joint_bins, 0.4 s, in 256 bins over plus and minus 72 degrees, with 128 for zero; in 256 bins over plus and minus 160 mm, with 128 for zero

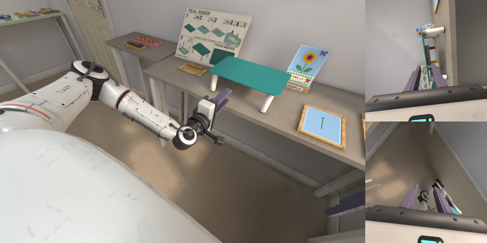R joints 96 46 -78 127 -76 101 132, 333 -161 144, 0 0 -100, -76 -65 0, 50. L joints 74 46 -113 114 -34 -75 -153, 608 187 107, 100 -5 0, 0 0 -100, 35. Torso joints 375. Base. Camera 134 47 460, 55 41 -73, 59 -81 0

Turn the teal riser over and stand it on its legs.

done
